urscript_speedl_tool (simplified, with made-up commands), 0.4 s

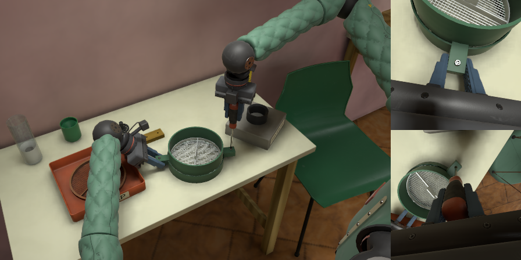R 113 746 864, 0 100 0, 92 0 -39, 28. L -125 914 825, 70 71 12, 17 0 -99, 26. Camera 940, 0 68 73, 100 1 0

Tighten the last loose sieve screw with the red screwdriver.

right: speedl(in_tool([0.000, 0.001, -0.021, 0.00, -0.01, -0.73]), a=5)
right: rq_move(255)
left: speedl(in_tool([0.000, 0.000, 0.000, 0.00, 0.00, 0.00]), a=5)
left: rq_move(255)
